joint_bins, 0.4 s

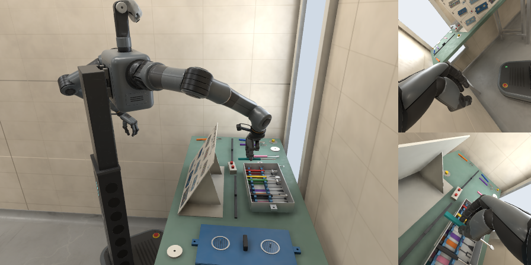R joints 46 93 -72 103 114 -45 -54, 470 -420 186, -13 -20 -97, 46 86 -23, 7, tips 17 35 123, 25 59 124, 6 58 124, -14 42 56. L joints -66 23 19 126 81 -58 -85, 113 377 65, 0 0 -100, -71 71 0, 19, tips 17 -29 123, 25 -65 124, 6 -64 124, -13 -40 67. Torso joints 864. Base. Camera -252 -1322 810, 42 81 -40, 89 -46 -1

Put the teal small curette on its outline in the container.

111 114 135 58 167 106 55 0 128 128 128 128 128 128 128 128 128 128 128 128 128 128 128 128 128 128 128 51 128 128 128 128 128 128 128 128 128 128 128 128 128 128 128 128
